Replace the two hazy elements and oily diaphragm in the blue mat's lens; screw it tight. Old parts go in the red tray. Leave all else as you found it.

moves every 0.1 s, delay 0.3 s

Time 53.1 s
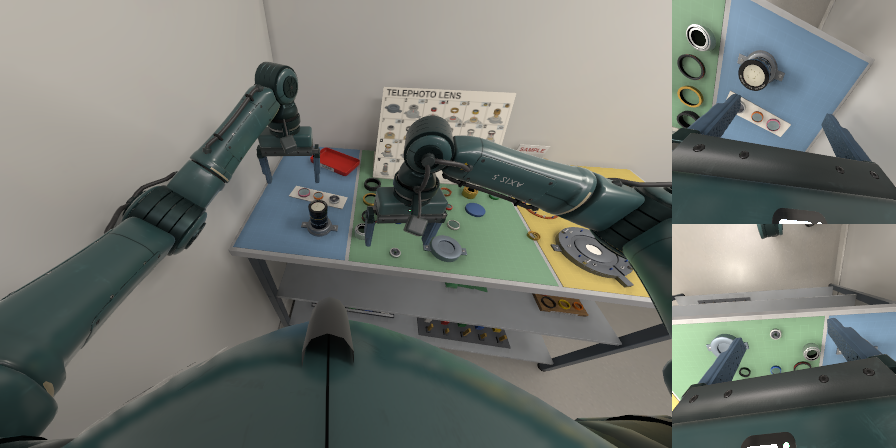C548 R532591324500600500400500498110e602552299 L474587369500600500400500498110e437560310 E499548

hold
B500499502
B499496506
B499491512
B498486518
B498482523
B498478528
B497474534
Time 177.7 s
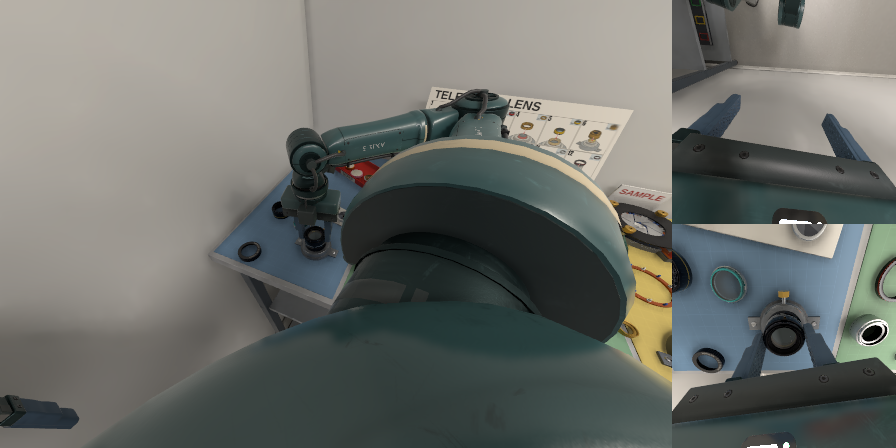C547 R487601335499600500597501475051e561542349 L411589241499600500446500416110e388548171 E442547

R500500500500528499500
hold
hold
hold
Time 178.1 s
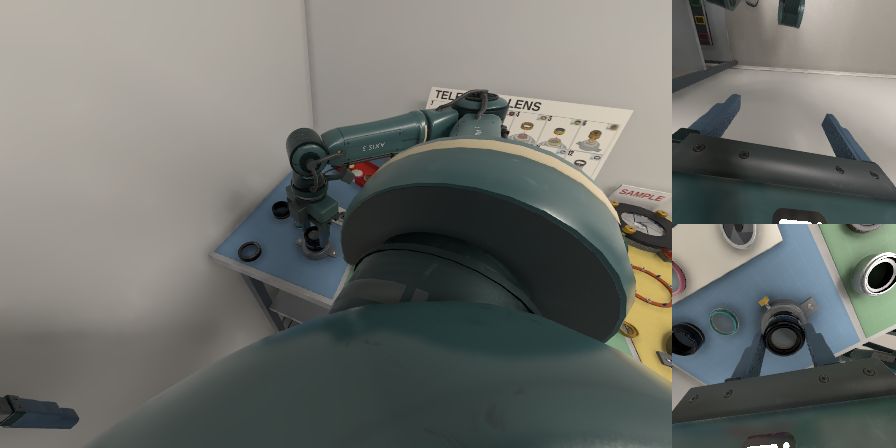C547 R487601335500600500565500424052e561542349 L411589241499600500446500416110e388548171 E442547

R500500500500503500510
R500500500500503500509
R500500500500502500500
hold
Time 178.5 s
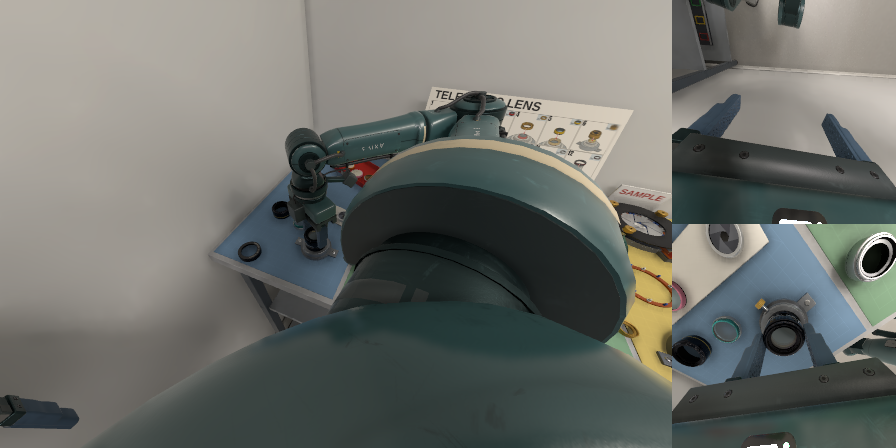C547 R487601335500600500559500419051e561542349 L411589241499600500446500416110e388548171 E442547

R500498500
R500495500
R500490500
R500486500
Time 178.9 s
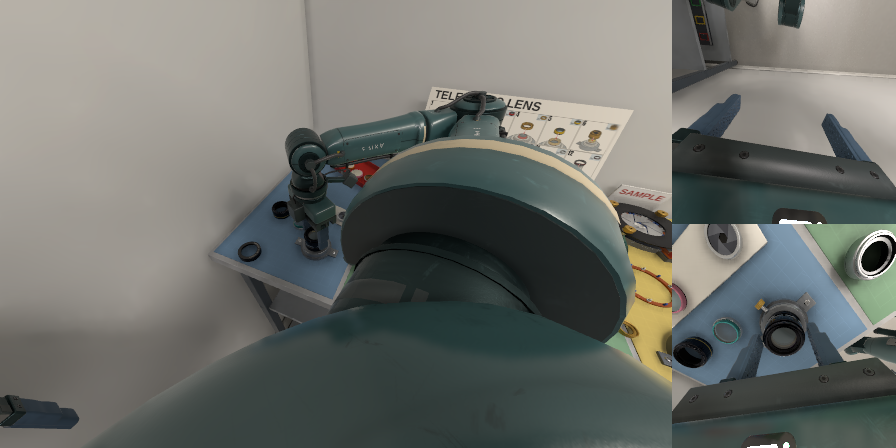C547 R487601335500600500557500418060e561542349 L411589241499600500446500416110e388548171 E442547

R505486507500493500500
R513490519500481500500
R521495530500472500486
R527502536500469500500
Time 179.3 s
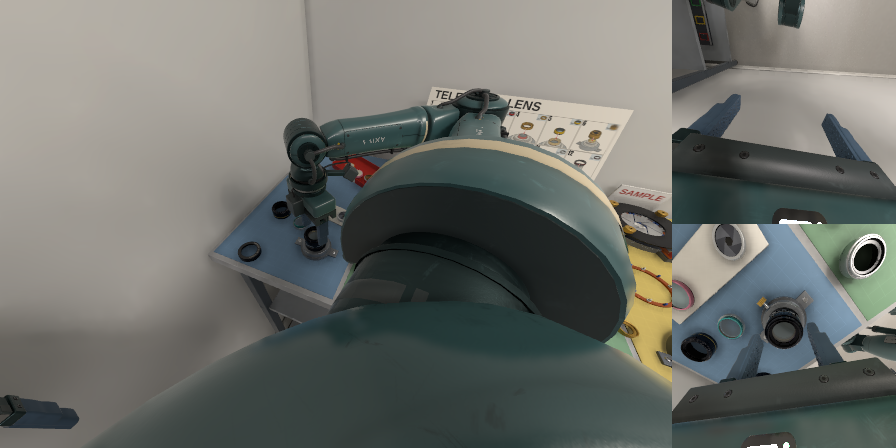C547 R487597335500600500558500419060e561542349 L411589241499600500446500416110e388548171 E442547

R528509539500469500500
R527516539500468500500
R522521532500468500500
R515523520500468500500
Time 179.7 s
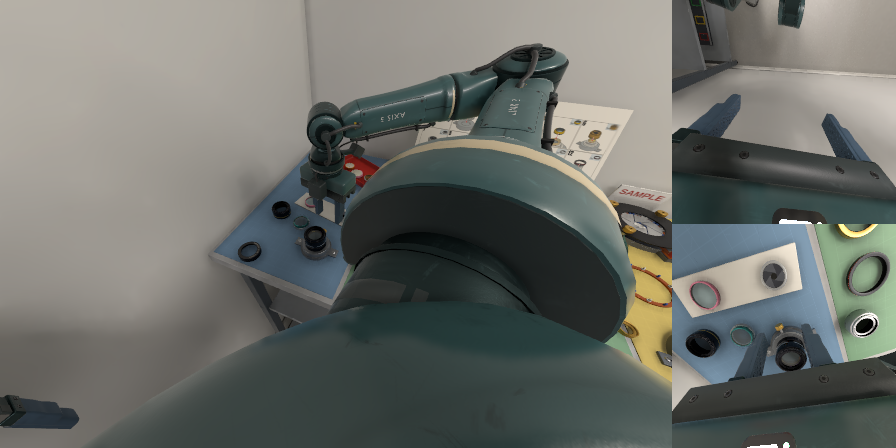C547 R497596348500600500585500448046e569526344 L411589241499600500446500416110e388548171 E442547

R507519509500475500500
R502509503500488500500
hold
hold
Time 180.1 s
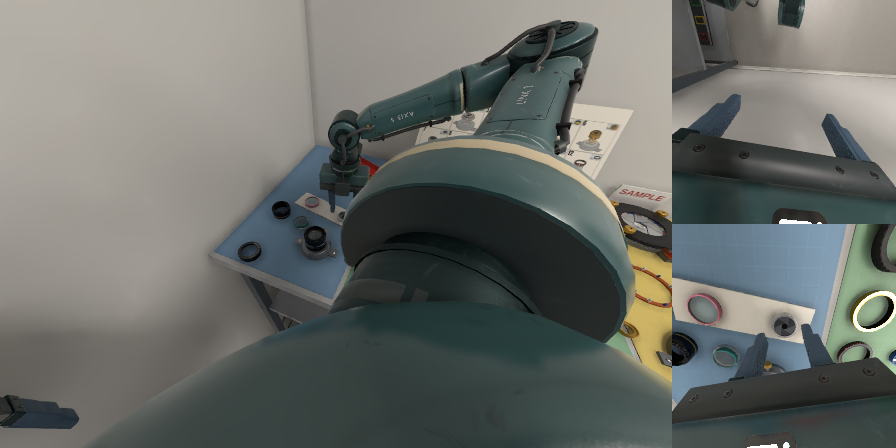C547 R505605359500600500600500491046e572520340 L411589241499600500446500416110e388548171 E442547

R500500500
hold
R500503499
R500508498
R499510498500499500500
R500508499
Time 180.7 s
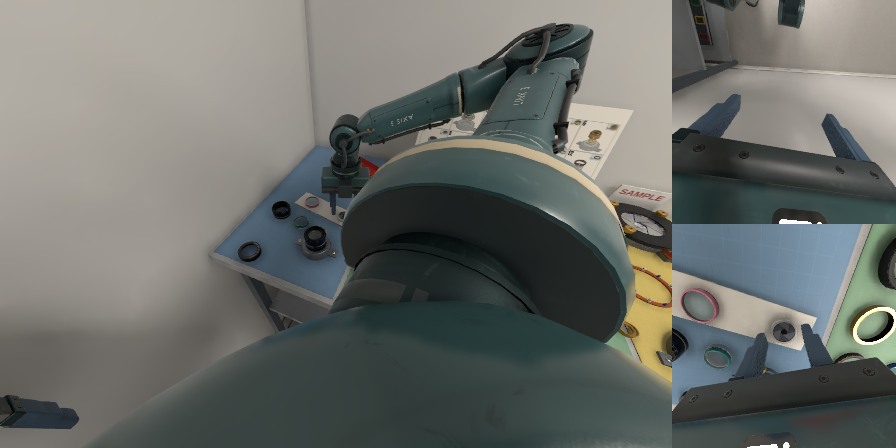C547 R505606360500600500600500496046e572520341 L411589241499600500446500416110e388548171 E442547

R500504500
hold
R500500500500500500460
R500500500500500500460
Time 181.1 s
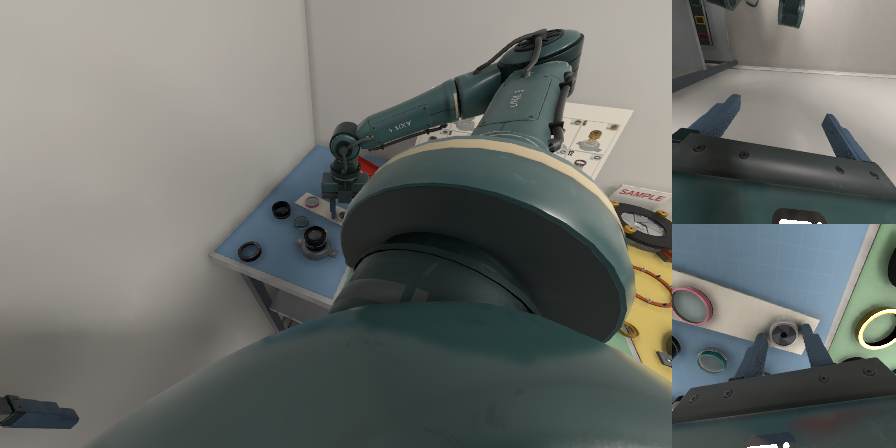C547 R505609359500600500600500497046e571522342 L411589241499600500446500416110e388548171 E442547

R500500500500500500460
hold
R500499500
R500497500
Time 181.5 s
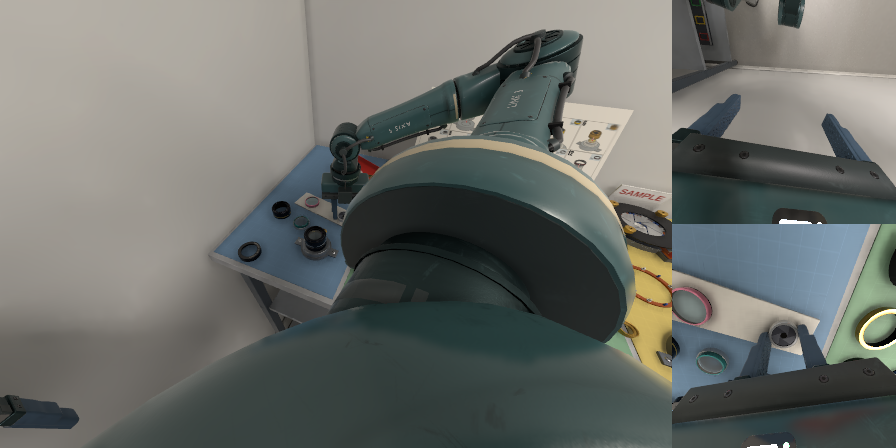C547 R505610359500600500600500497037e571522342 L411589241499600500446500416110e388548171 E442547

R497488496500494500500
R491477489500482500500
R485470479500474500500
R478469470500471500500
R473473463500471500500
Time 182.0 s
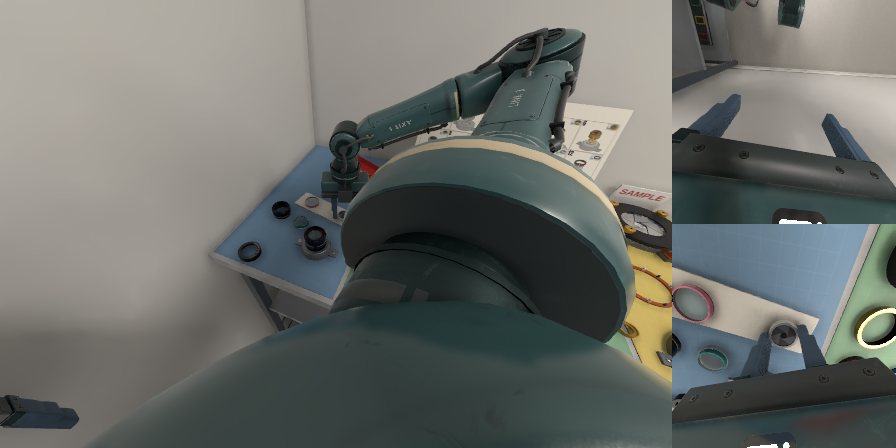C547 R505607359500600500600500500037e571521341 L411589241499600500446500416110e388548171 E442547

R471479459499471500500
R474490464499471500500
R481503474500471500500
R489509485500477500500
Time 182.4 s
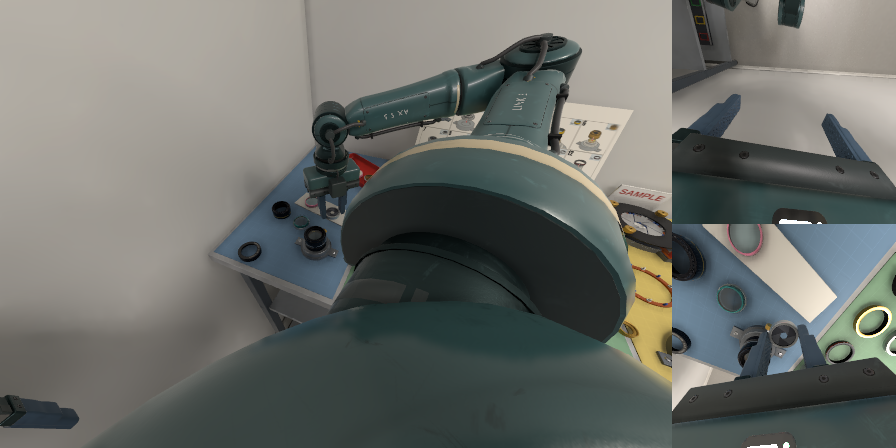C547 R496595347500600501592500540037e570525343 L411589241499600500446500416110e388548172 E442547

R495506493
hold
R500500500500500500500
hold
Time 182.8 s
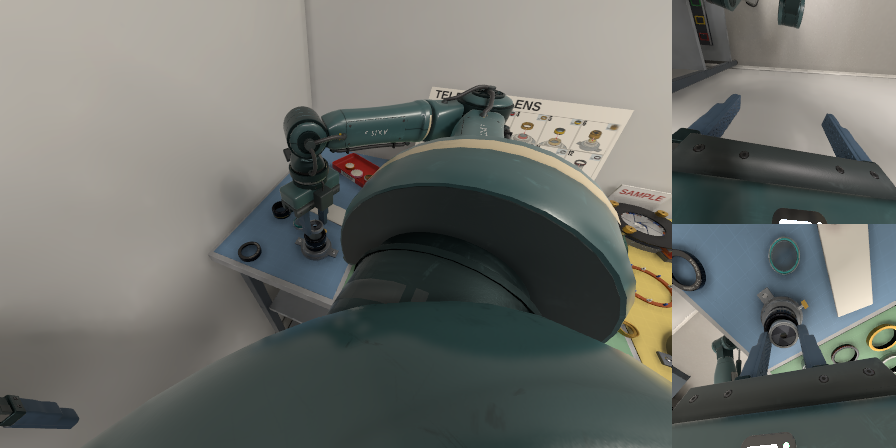C547 R488594335500600500568500573037e562541349 L411589241499600500446500416110e388548171 E442547

hold
R500502500
R500503500
R500506500
R500508500
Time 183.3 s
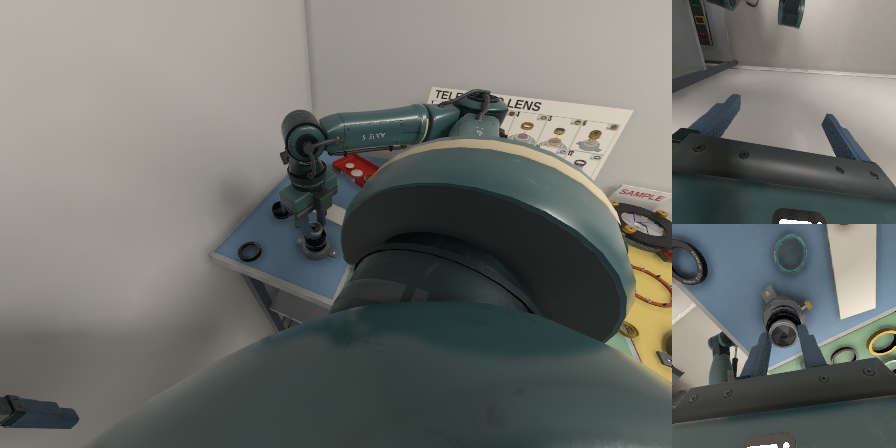C547 R487594335500600500567500574037e561542349 L411589241499600500446500416110e388548171 E442547

R501507500
R500504500
R500503500
hold
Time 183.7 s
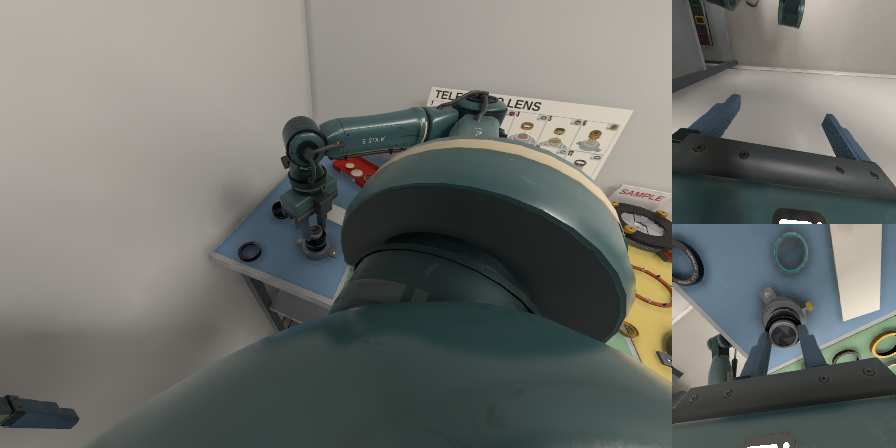C547 R487597335500600500567500574037e561542349 L411589241499600500446500416110e388548171 E442547

hold
hold
hold
hold
R500500500
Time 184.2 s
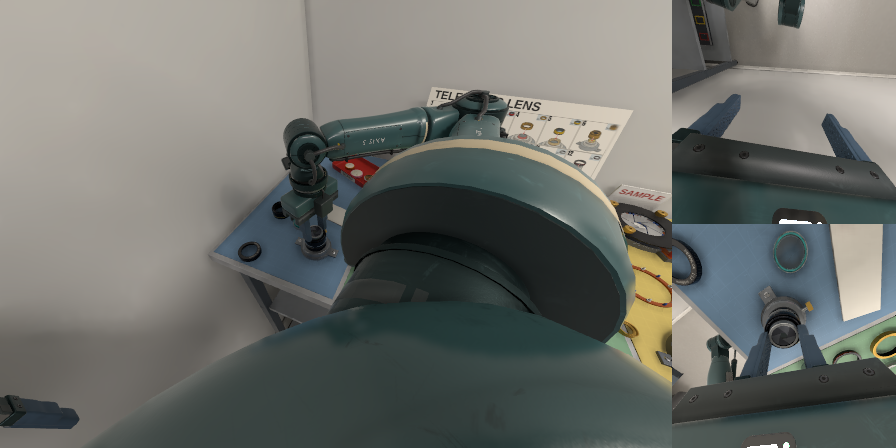C547 R488597335500600500567499574037e561542349 L411589241499600500446500416110e388548172 E442547

R500499499
hold
R500501500
hold
R500502500
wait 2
R500500500
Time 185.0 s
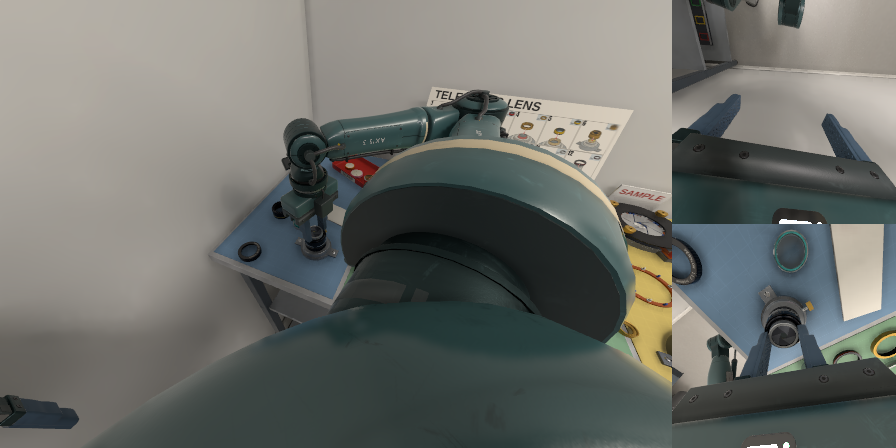C547 R488597334500600500567500574037e561542349 L411589241499600500446500416110e388548171 E442547

hold
hold
hold
R500500500500500500510
R500500500500500500509
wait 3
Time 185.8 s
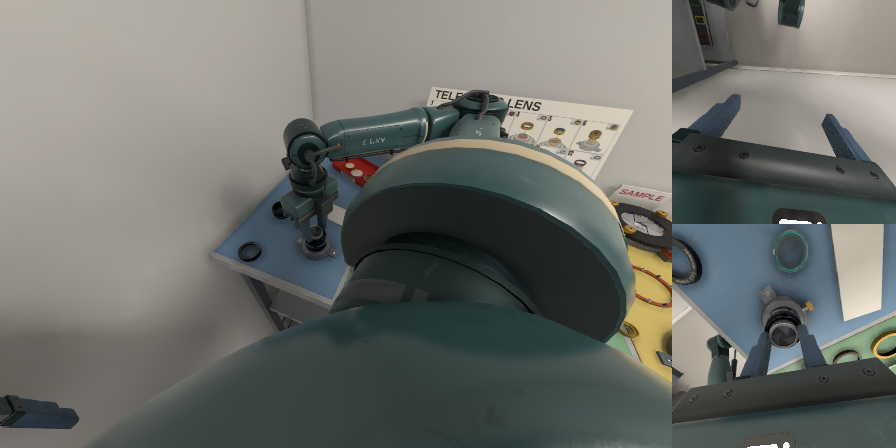C547 R488597334500600500567500574038e561542349 L411589241499600500446500416110e388548171 E442547

R500499500
R500497500
R500493500
R500492500
hold
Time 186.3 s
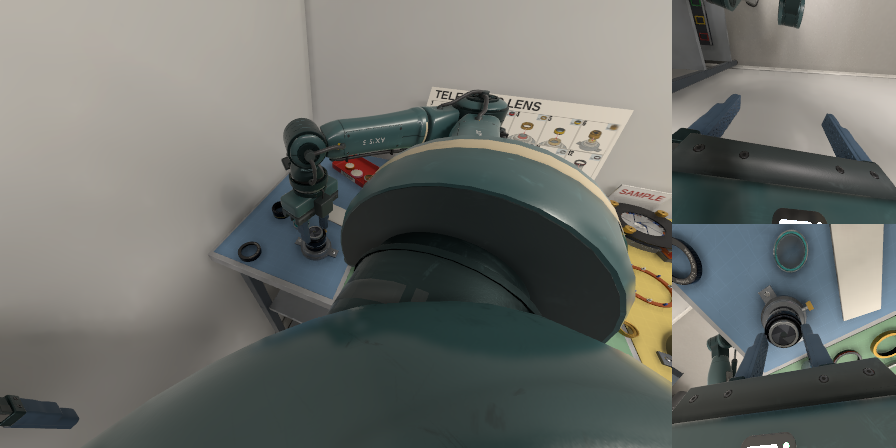C547 R488597334500600500567500574046e561542349 L411589241499600500446500416110e388548171 E442547

hold
hold
R494495511500486500500
R487491523499473500506
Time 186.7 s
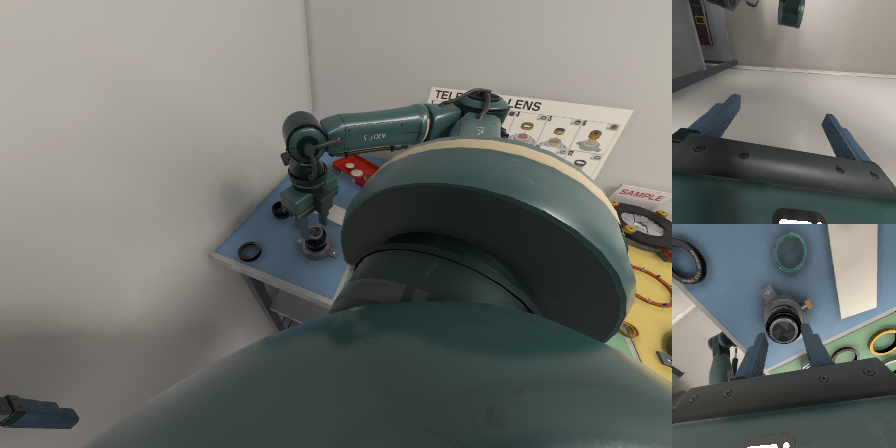C547 R488595334500600500567500574046e561542349 L411589241499600500446500416110e388548171 E442547

R481495532499468500500
R480504536500468500500
R481517533501468500500
R485526527501467501500
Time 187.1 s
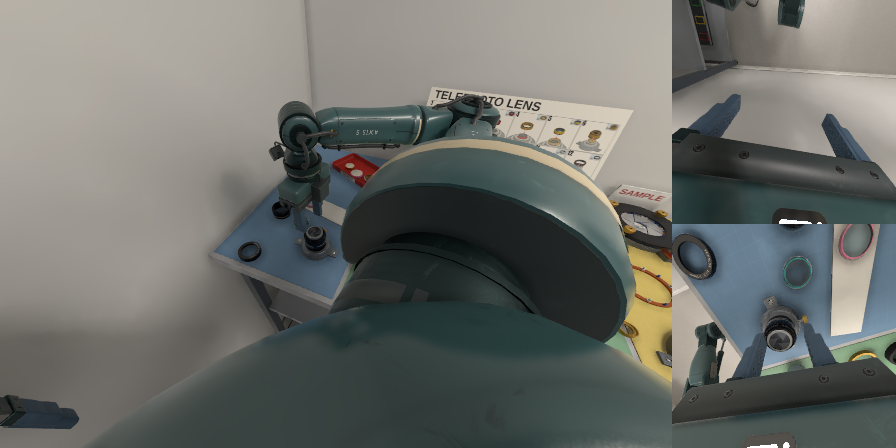C547 R484592341500600499546500589052e559544350 L411589241499600500446500416110e388548171 E442547

R490528517500467501500
R496525508500470500500
R499515502501481500500
hold
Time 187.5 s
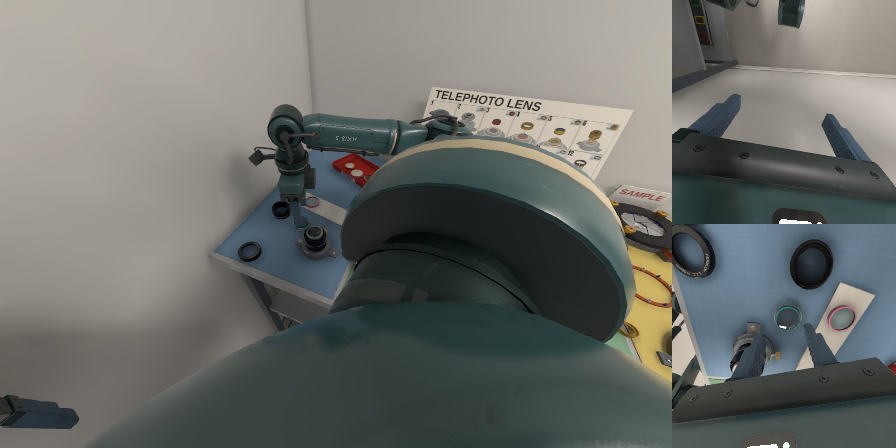C547 R477600354500600499500501600052e552553352 L411589241499600500446500416110e388548171 E442547

R500500500500499500500
R500500500
hold
R500501499
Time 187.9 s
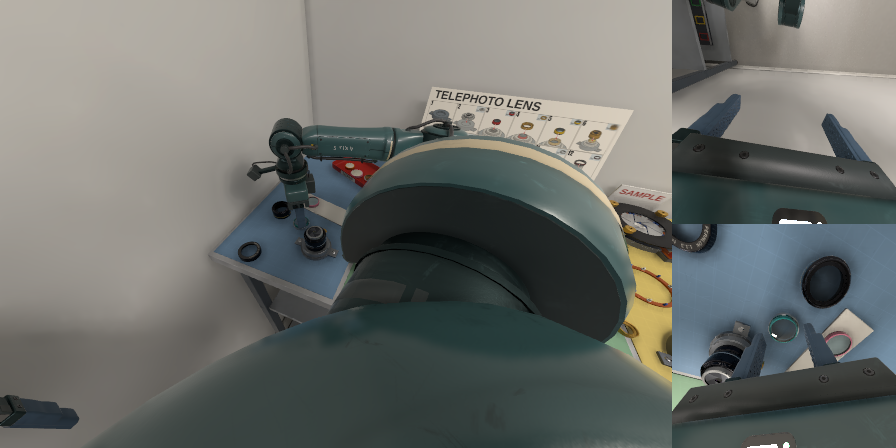C547 R476605355500600500477500597052e552555351 L411589241499600500446500416110e388548171 E442547

R500508499
R500515500
R500514500
R500509500
R500504500
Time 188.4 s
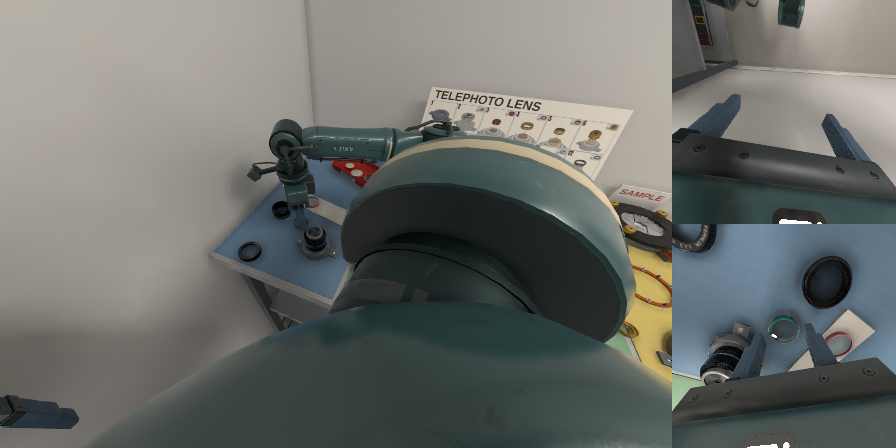C547 R476607355500600500477500597052e551556351 L411589241499600500446500416110e388548171 E442547

R500502500500500500460
R500501500500500500460
R500500500500500500460
R500500500500500500490
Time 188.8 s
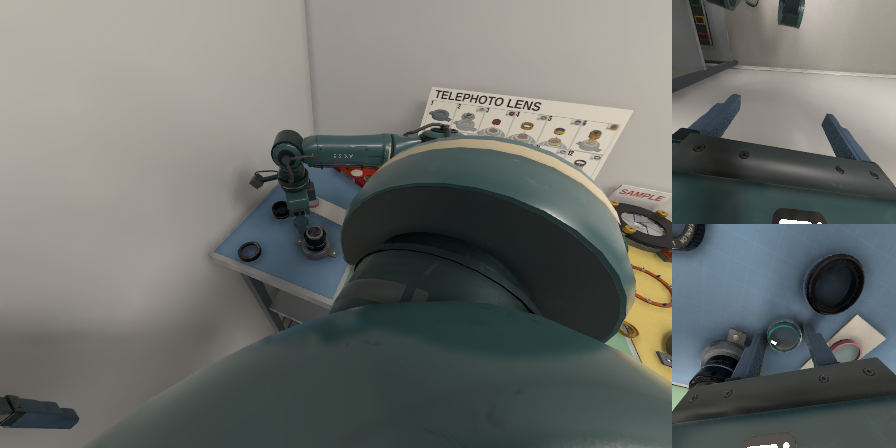C547 R476611355500600500477500597052e551557351 L411589241499600500446500416110e388548171 E442547

R500500500500500500490
R500498500500500500490
R500493500500498500500
R501480499500487500500
R503468496500475500500
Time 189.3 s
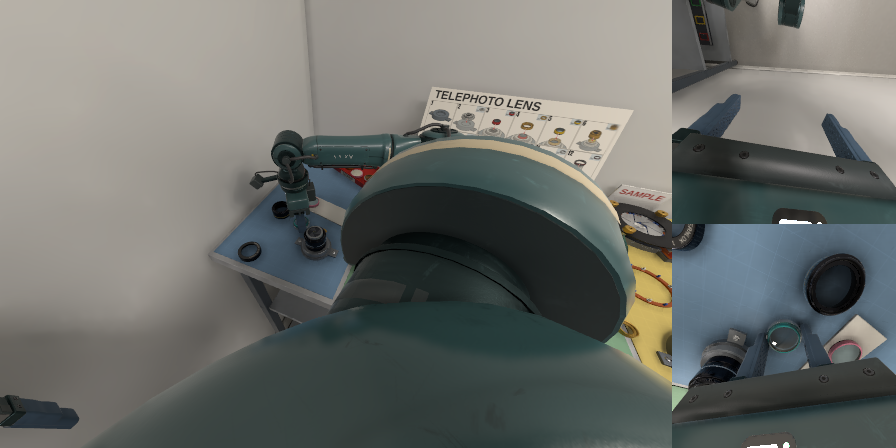C547 R476611355500600500477500597044e551557351 L411589241499600500446500416110e388548171 E442547

R507462487500469500500
R513463478500468500500
R518473468500467500500
R521485462499468500500
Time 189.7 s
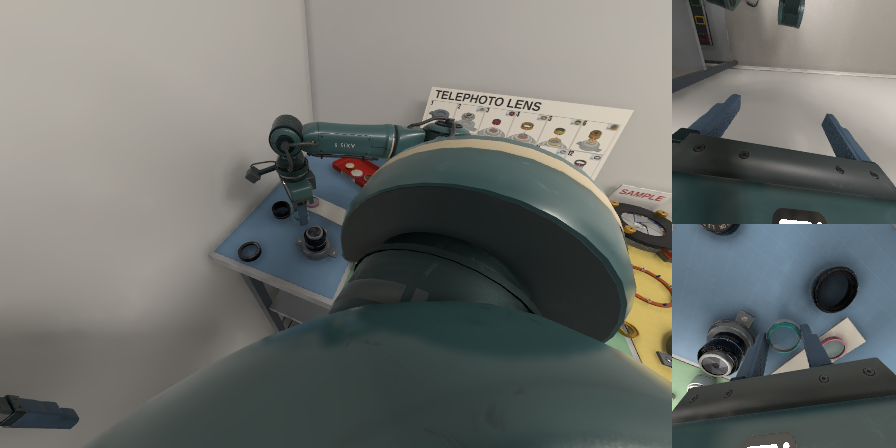C547 R477601353500600500454500589044e552554351 L411589241499600500446500416110e388548171 E442547

R519498466499468499500
R514506476499470499500
R507507487499481500500
hold
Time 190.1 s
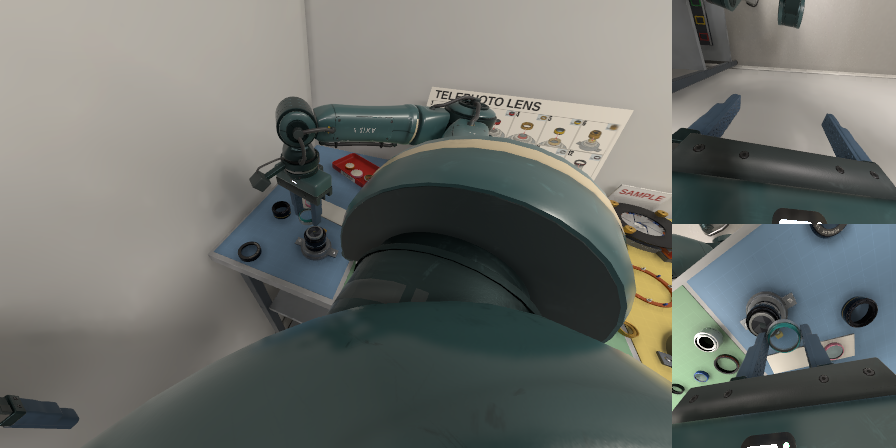C547 R485591339499600501418499557044e558545351 L411589241499600500446500416110e388548171 E442547

hold
R500500500
hold
R500501500
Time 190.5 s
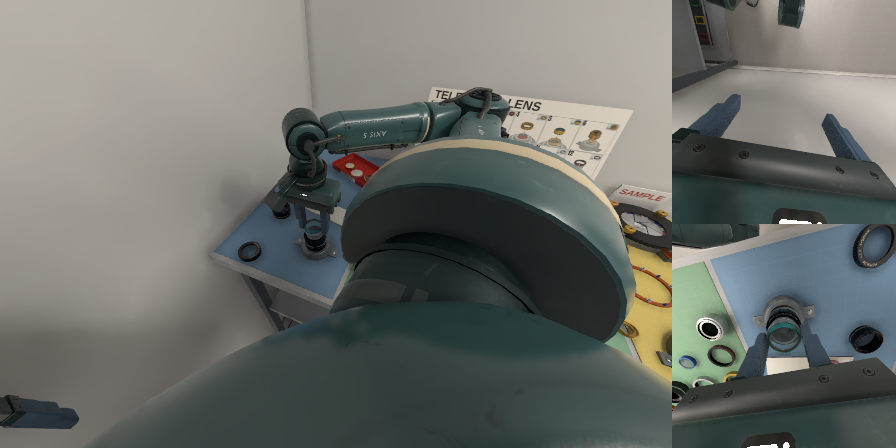C547 R487594335500600500407500537044e561541349 L411589241499600500446500416110e388548171 E442547

R500503500
R500505500
R500507500
R500507500
R500505500
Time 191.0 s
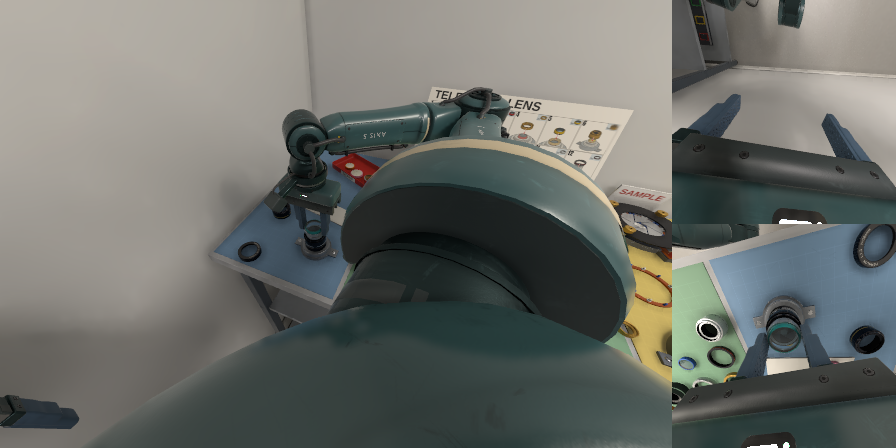C547 R487594335500600500407500537044e561541349 L411589241499600500446500416110e388548171 E442547

hold
hold
R500500500
hold
hold
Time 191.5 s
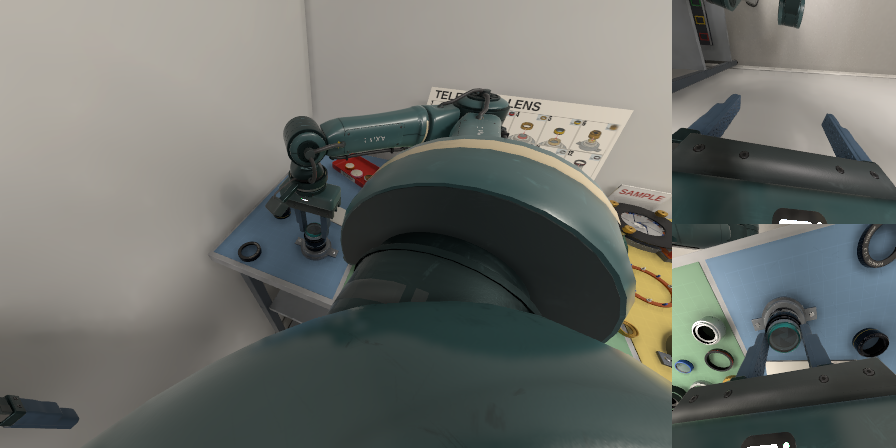C547 R487597335500600500407500537044e561542349 L411589241499600500446500416110e388548171 E442547

hold
R500500500500500500510
R500500500500500500508
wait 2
R500499500
R500497500
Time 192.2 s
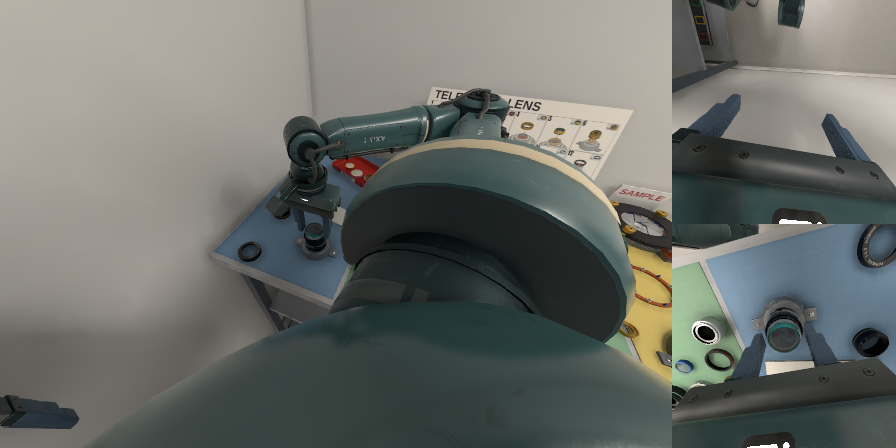C547 R487597335500600500407500537052e561542349 L411589241499600500446500416110e388548171 E442547

R500493500
R500488500
R497486504500496500500
R489487513500486500500
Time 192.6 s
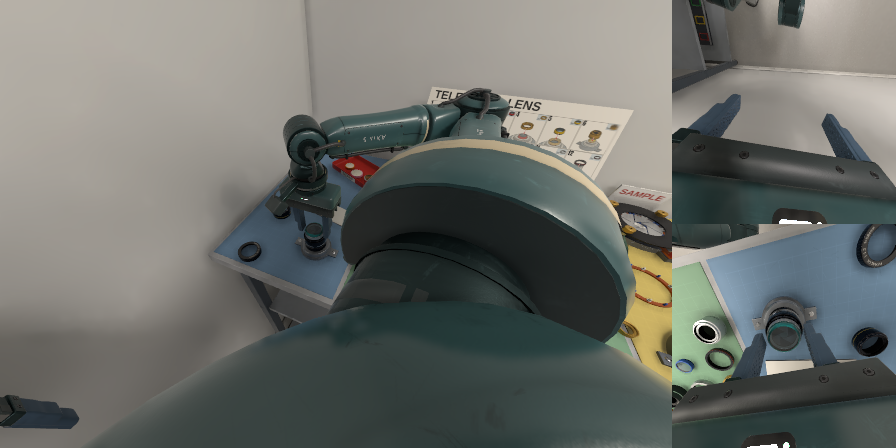C547 R487596335500600500407500537052e561542349 L411589241499600500446500416110e388548171 E442547

R481492522500478500508
R474501530500475499500
R471508534500474499500
R470514536500474500500
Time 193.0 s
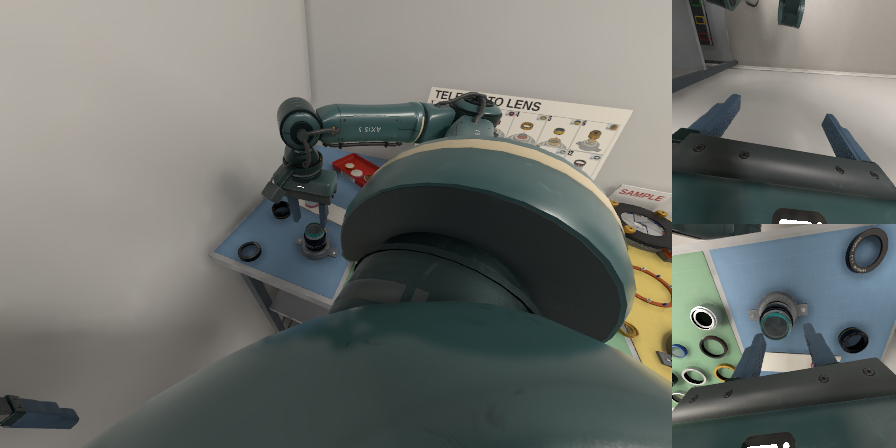C547 R484590338499600500403499524053e559543350 L411589241499600500446500416110e388548172 E442547

R471517536501474501500
R471519535501474500500
R474519531501474500500
R479518525501474500500
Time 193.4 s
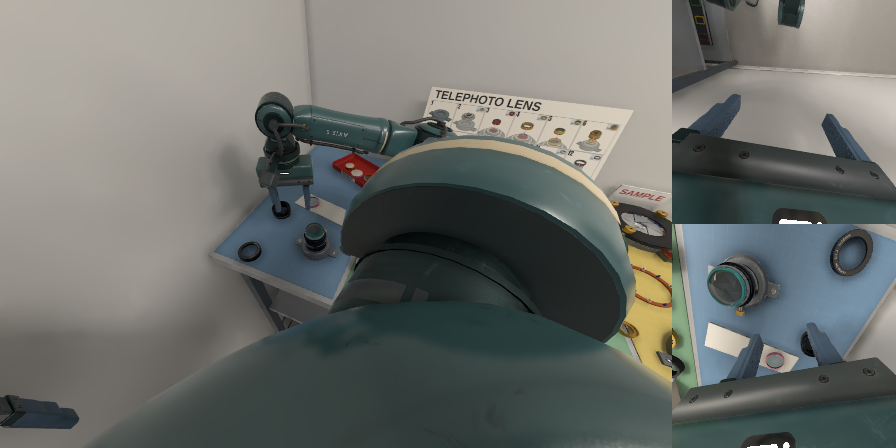C547 R472594353500600499401500486060e547556353 L411589241499600500446500416110e388548171 E442547

R487514517501478500500
R494508508501488501500
R498502502
hold
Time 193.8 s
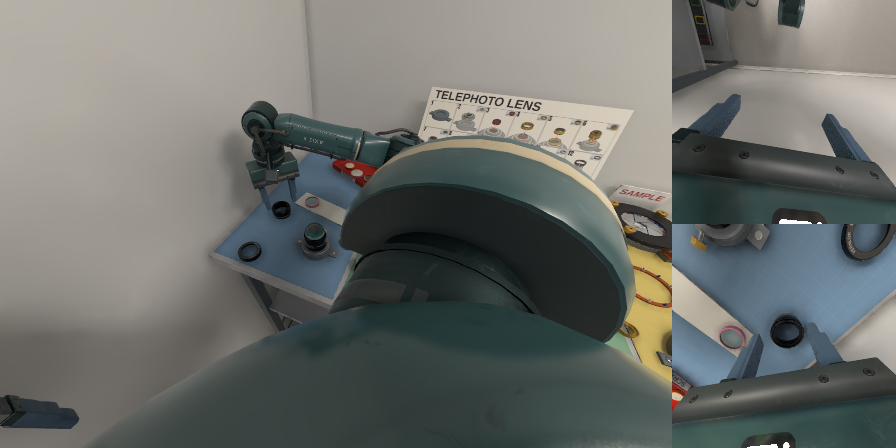C547 R463601365501600499413500451060e536562353 L411589241499600500446500416110e388548171 E442547

hold
R500509500
R500517501
R499517501
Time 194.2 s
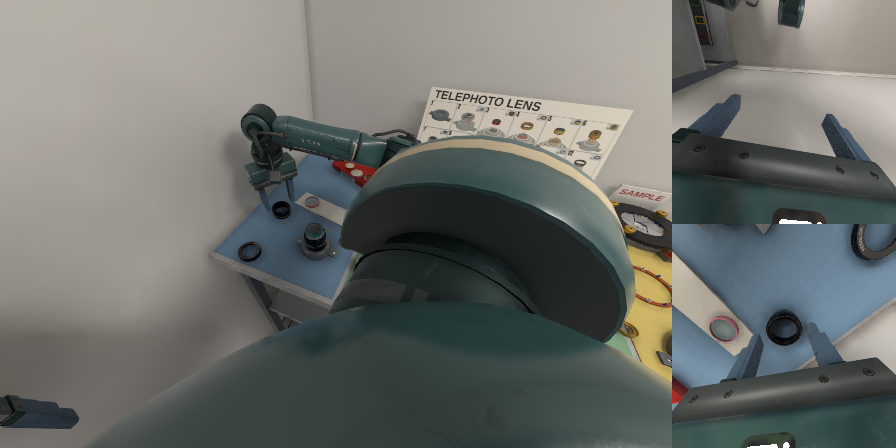C547 R461603366500600500416500445060e535562353 L411589241499600500446500416110e388548171 E442547

R499510500
R500504499
R501501500500500500460
R500500500500500500460
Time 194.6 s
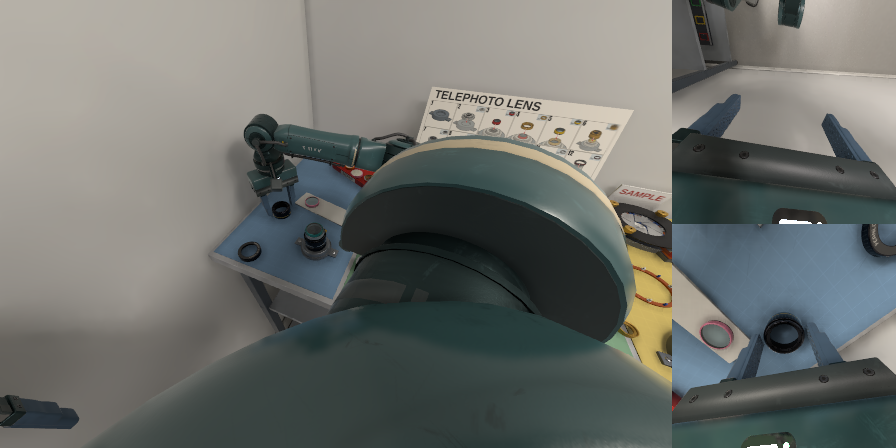C547 R461608366500600500416500445060e535563353 L411589241499600500446500416110e388548171 E442547

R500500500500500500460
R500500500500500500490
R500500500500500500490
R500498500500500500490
